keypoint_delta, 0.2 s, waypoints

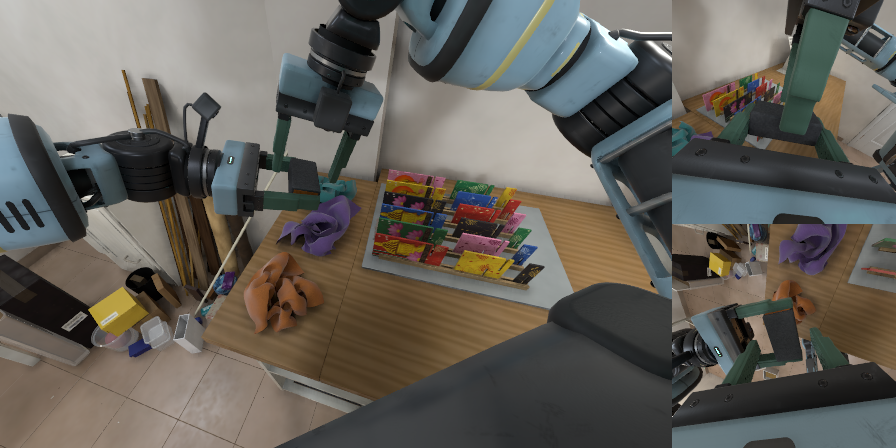R -40 201 297, -33 94 -5, 93 33 13, 70. L -41 231 298, 96 24 13, 14 -1 -99, 74. Base. Camera 507, 0 73 68, 100 0 0

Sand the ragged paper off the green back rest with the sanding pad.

R494517499 L500500500499500510501500490 B500500500
